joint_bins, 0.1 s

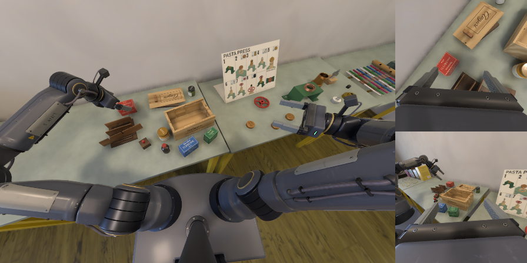R joints 45 -2 -18 115 54 98 49, 311 -331 274, 57 80 -21, 80 -59 -6, 110. L joints 74 48 96 101 109 -65 -16, 517 327 177, 50 -15 -85, -64 -73 -24, 110. Torso joints 493. Base. Camera 39 -6 650, 50 -5 -86, -9 -100 0

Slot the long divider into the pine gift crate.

128 128 128 128 128 128 128 255 132 133 135 126 132 114 115 255 128 128 128 128
